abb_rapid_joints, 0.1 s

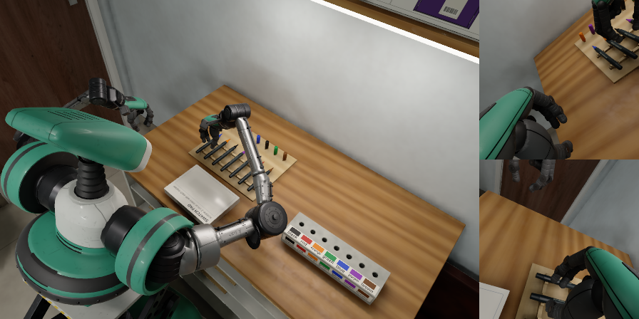R joints 88 31 -52 95 88 -82 -9, 552 -19 92, -14 5 -99, 38 93 0, 25, tips 15 27 124, 24 67 126, 6 67 125, -10 40 66, -21 39 59. L joints 62 60 -18 137 67 -100 43, 466 207 123, -1 -1 -100, -98 18 1, 25, tips 15 -27 124, 23 -66 125, 7 -67 125, -10 -40 66, -21 -39 59. Torso joints 104. Base. Camera -122 -554 970, 57 34 -75, 53 -84 2
T_ROB_R: MoveAbsJ [87.7,31.2,-51.7,95.0,87.7,-82.4,-9.0], vmax, fine, tool0;
T_ROB_R: g_MoveTo 24.9;
T_ROB_R: Set_thumb [15.0,26.8,124.4];
T_ROB_R: Set_index [23.8,66.6,125.7];
T_ROB_R: Set_middle [6.0,66.7,125.3];
T_ROB_R: Set_ring [-10.1,40.0,65.6];
T_ROB_R: Set_little [-21.0,39.0,59.2];
T_ROB_L: MoveAbsJ [62.2,60.3,-18.0,137.0,67.1,-100.0,42.8], vmax, fine, tool0;
T_ROB_L: g_MoveTo 24.7;
T_ROB_L: Set_thumb [15.0,-26.8,124.4];
T_ROB_L: Set_index [23.4,-66.5,124.9];
T_ROB_L: Set_middle [6.8,-66.5,125.4];
T_ROB_L: Set_ring [-10.2,-40.2,66.1];
T_ROB_L: Set_little [-21.0,-39.0,59.3];
Set_torso [103.9];
Set_base [0.0,0.0,0.0];

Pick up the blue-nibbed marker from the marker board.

T_ROB_R: MoveAbsJ [88.8,22.5,-53.6,80.3,89.8,-82.7,-23.2], vmax, fine, tool0;
T_ROB_R: g_MoveTo 24.3;
T_ROB_R: Set_thumb [15.0,26.9,124.4];
T_ROB_R: Set_index [23.7,66.6,125.7];
T_ROB_R: Set_middle [6.0,66.5,125.4];
T_ROB_R: Set_ring [-10.2,40.2,65.4];
T_ROB_R: Set_little [-20.6,39.0,59.1];
T_ROB_L: MoveAbsJ [75.8,51.9,-30.8,133.0,65.3,-102.5,44.5], vmax, fine, tool0;
T_ROB_L: g_MoveTo 24.5;
T_ROB_L: Set_thumb [15.0,-26.9,124.4];
T_ROB_L: Set_index [23.4,-67.0,124.7];
T_ROB_L: Set_middle [6.3,-65.9,124.9];
T_ROB_L: Set_ring [-10.1,-40.4,66.4];
T_ROB_L: Set_little [-20.7,-39.0,59.1];
Set_base [0.0,-0.1,0.0];
